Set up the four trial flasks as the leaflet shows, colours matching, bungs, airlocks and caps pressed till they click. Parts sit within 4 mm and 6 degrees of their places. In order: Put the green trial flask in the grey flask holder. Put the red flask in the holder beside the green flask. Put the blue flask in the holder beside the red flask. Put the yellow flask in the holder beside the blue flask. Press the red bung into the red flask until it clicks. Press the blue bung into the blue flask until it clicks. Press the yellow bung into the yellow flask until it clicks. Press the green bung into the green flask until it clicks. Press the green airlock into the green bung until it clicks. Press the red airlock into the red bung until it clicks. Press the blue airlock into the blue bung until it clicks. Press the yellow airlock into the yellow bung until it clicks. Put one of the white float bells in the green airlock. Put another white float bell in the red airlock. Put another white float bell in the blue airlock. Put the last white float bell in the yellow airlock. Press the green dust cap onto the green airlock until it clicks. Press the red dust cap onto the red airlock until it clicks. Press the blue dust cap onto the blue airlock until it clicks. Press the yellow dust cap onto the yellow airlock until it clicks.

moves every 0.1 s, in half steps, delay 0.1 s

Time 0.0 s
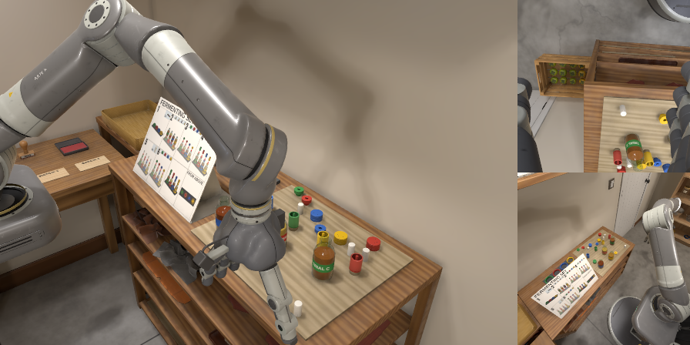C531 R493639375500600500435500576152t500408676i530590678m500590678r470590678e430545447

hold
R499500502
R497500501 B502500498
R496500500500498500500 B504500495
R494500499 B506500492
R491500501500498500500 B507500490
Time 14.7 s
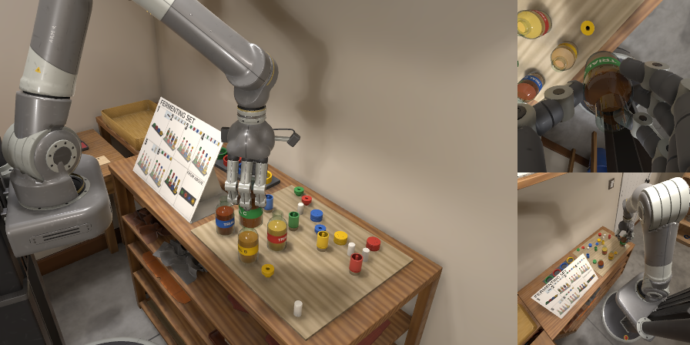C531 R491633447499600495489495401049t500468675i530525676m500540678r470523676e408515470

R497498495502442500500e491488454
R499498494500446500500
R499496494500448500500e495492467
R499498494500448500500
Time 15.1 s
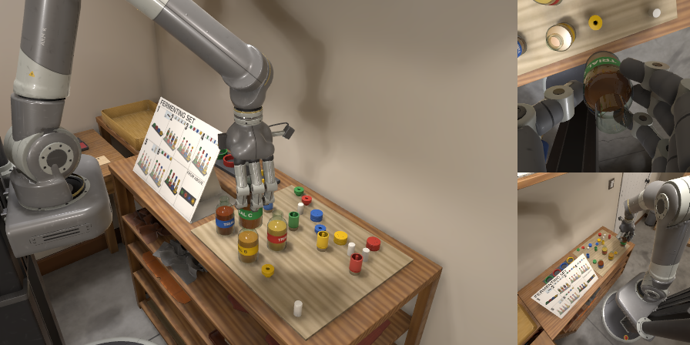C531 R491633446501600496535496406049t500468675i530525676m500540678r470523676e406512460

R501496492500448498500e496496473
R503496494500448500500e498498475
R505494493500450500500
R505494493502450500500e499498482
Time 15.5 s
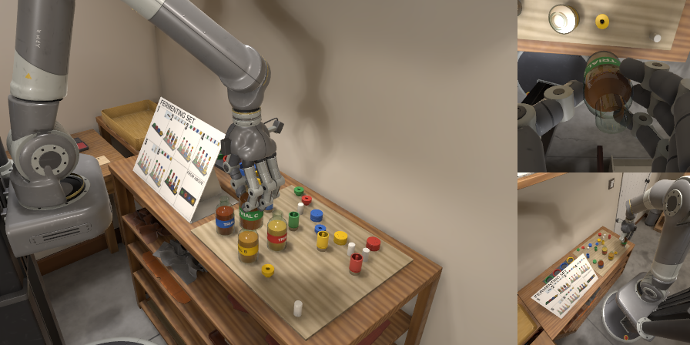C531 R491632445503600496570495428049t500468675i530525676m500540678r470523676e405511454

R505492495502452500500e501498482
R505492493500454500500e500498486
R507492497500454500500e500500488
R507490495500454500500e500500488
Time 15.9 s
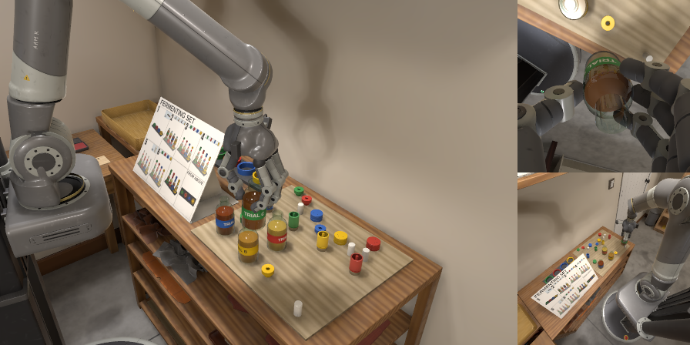C531 R492631443504600498591496459049t500468675i530525676m500540678r470523676e405510450

R507490495500456500500e501500490
R509490495500458500500e501500490
R509488495500460500500e503500490
R509488495500460500500e503500492
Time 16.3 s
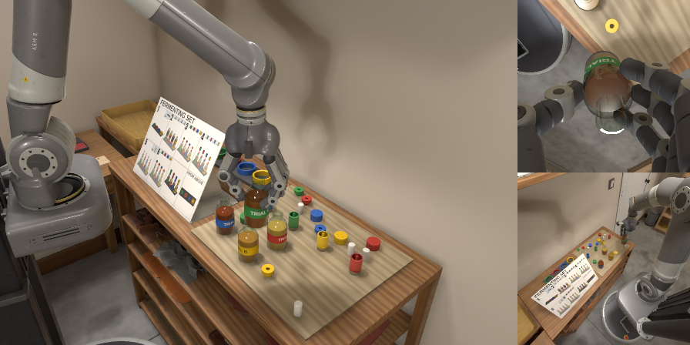C531 R494629442504600500600496493049t500468675i530525676m500540678r470523676e406511448

R509488497500462500500e503500492
R509488497500464500500e503502492
R510488498500464500500e503502492
R509488497500466500500e503500492
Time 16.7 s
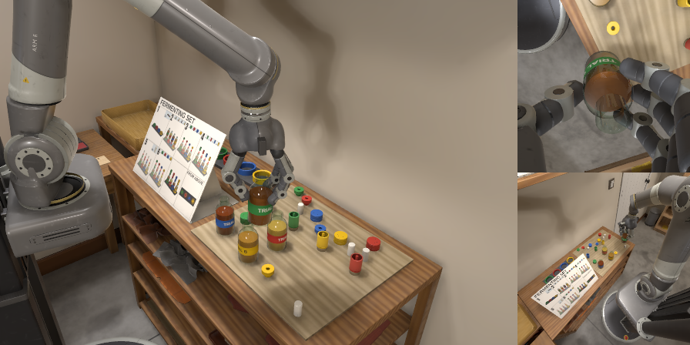C531 R496627441504600501597496523049t500468675i530525676m500540678r470523676e407511446

R509488497500468500500
R509488497500470500500
R508490499500472500500
R509488497500472500500
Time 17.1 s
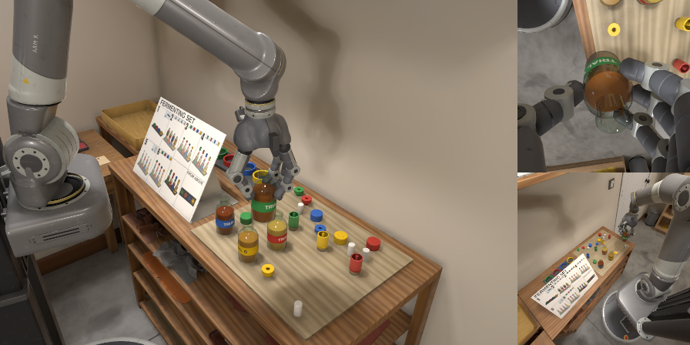C531 R498625441503600502588496548049t500468675i530525676m500540678r470523676e408511445

R509488497500474500500
R506490499500476500500e503502490
R506490501500478500500e502502488
R506490499500480500500
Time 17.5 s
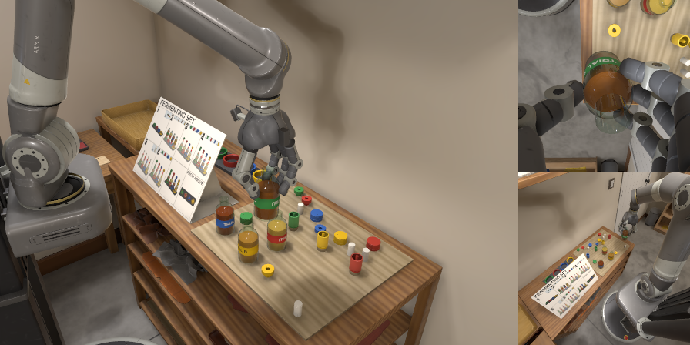C531 R500623441503600502576496565049t500468675i530525676m500540678r470523676e409511444

R506490499500482500500
R504492501500484500500
R504492499500486500500t500529489m500467490r500491496
R504492499500490498500
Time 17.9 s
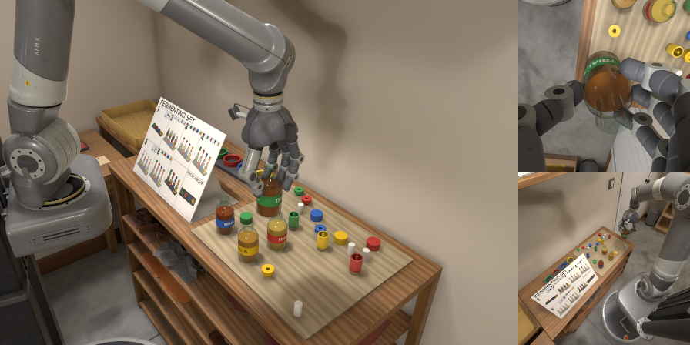C531 R501621441502600503566496575049t500468675i530525676m500540678r470523676e409511443

R504494499500492500500
R500494500500492500500
R500496500
R500498500500498500500
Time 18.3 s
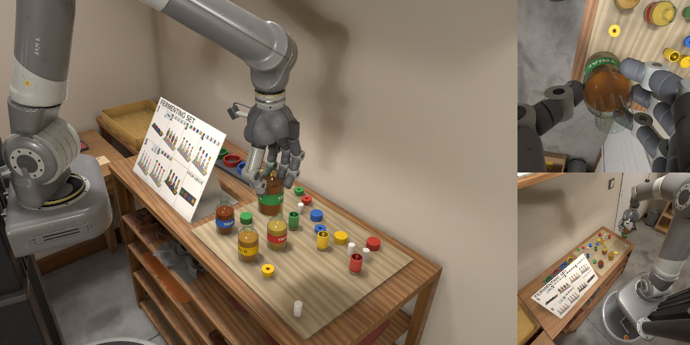C531 R502620440502600503560496580049t500468675i530525676m500540678r470523676e410512443

R500498500
hold
hold
R498502526
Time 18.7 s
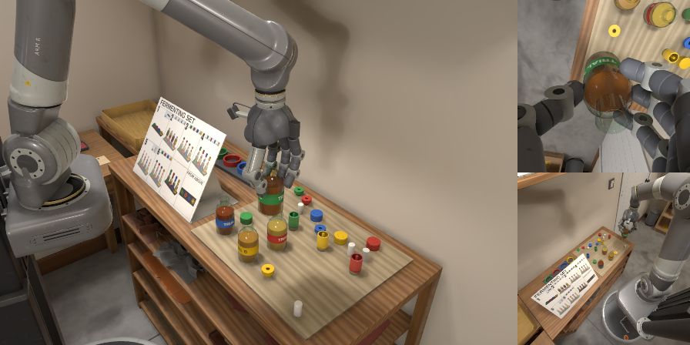C531 R502620440502600503559496581049t500468675i530525676m500540678r470523676e410512443

R498510556
R498516583
R497518599500498500500
R498520605
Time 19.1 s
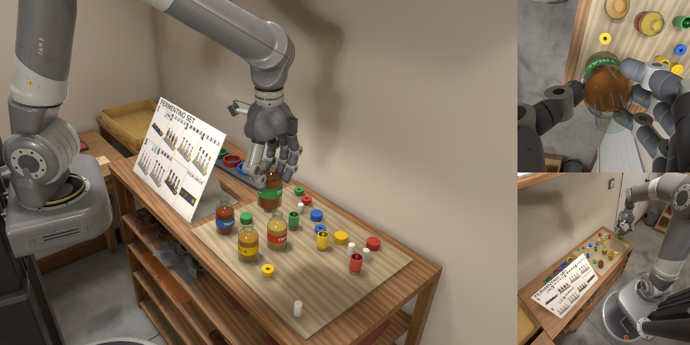C531 R502622451502600503559496580049t500468675i530525676m500539678r470523675e410512445

R498520607
R498518605
R496518605502498498500
R494520604
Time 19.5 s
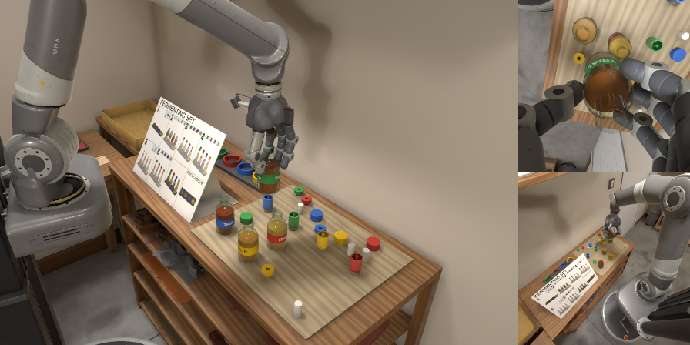C531 R501627475502600502559497581049t500468675i530525676m500539678r470523675e415513450

R496520605
R497520603
R492520604502498500500e532518529
R490520604
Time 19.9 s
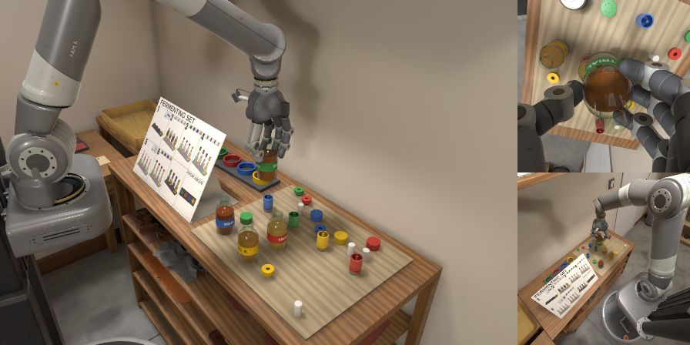C531 R500632499502600503558496581049t500468675i530525676m500539678r470523675e421517458

R488520603502498498500
R484522605
R480522602
R479522600500498498500
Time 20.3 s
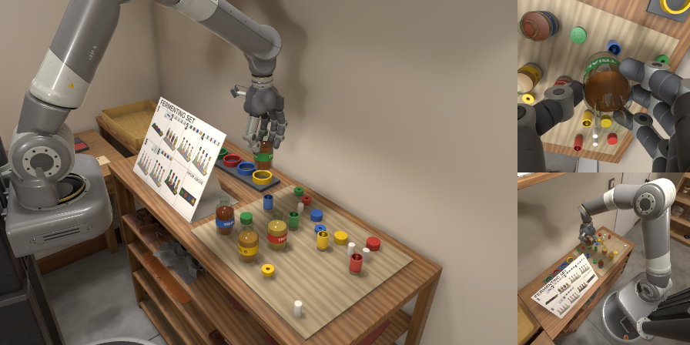C531 R498637522502600503557496582049t500468675i530525676m500539678r470523675e427522467

R477520600
R471522601
R469522598502498500500
R465522598
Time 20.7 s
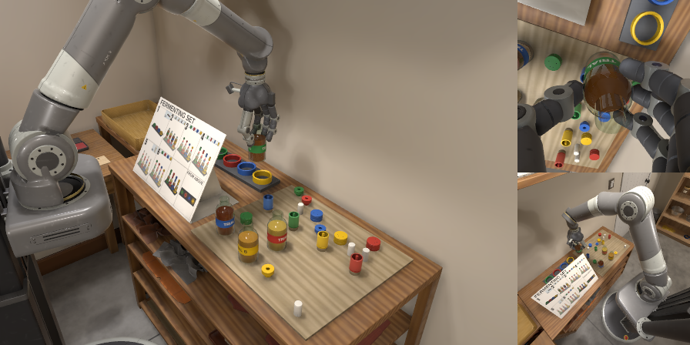C531 R492643545503600503556496583049t500468675i530525676m500539678r470523675e431528479

R461522595
R457524595502498498500
R453522594
R452522590
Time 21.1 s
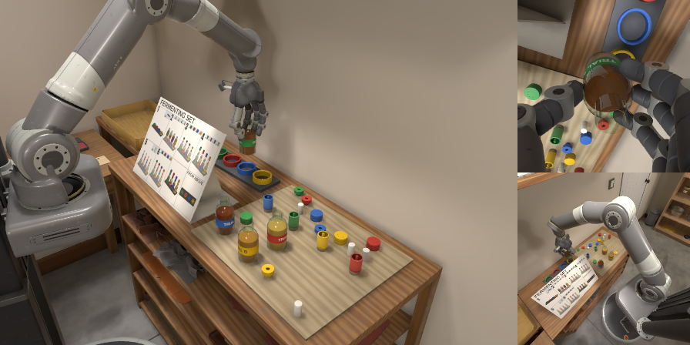C531 R484648567502600503555496583049t500468675i530525676m500539678r470523675e432536491

R448524589
R446524589
R446522589502498498500
R446522587
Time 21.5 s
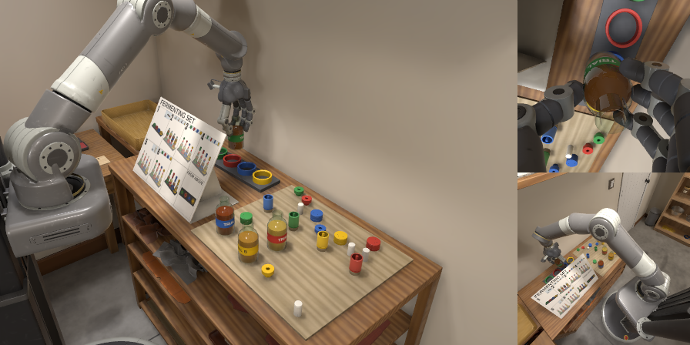C531 R472654587502600503555496583049t500468675i530525676m500539678r470523675e429545505

R446524587
R448526587
R451526582
R462528561
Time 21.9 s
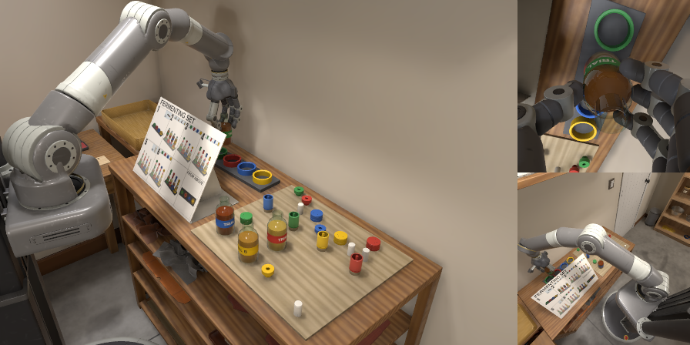C531 R460660607503600504555495584049t500468675i530524676m500539678r470523675e424558518

R476526539
R489514519r500492498
R497502504
hold
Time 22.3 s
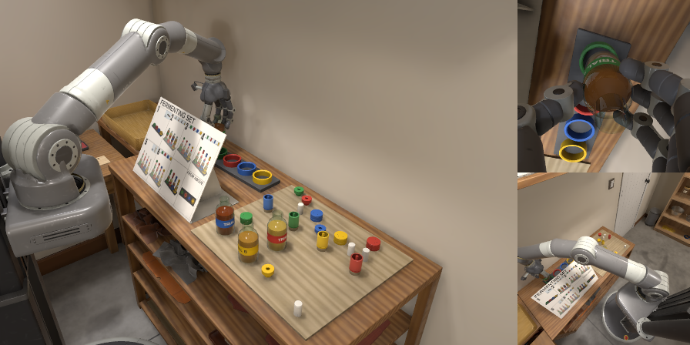C531 R454666617503600504554495584049t500468675i530524676m500539678r470523676e421568525

hold
hold
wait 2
R502496498
hold
